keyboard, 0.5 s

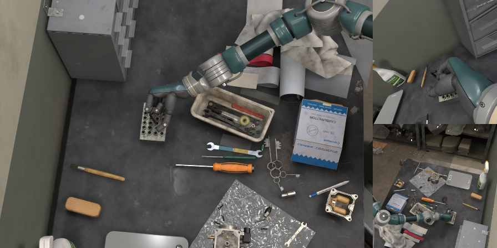R -127 1505 510, -39 35 -85, -90 6 44, 5, tips 15 21 124, 21 42 64, 5 40 64, -10 38 58, -21 38 54. Camera 1602, -2 95 32, 100 2 0

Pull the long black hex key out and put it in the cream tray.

> a2 s2 z7 thumb 0 -8 1
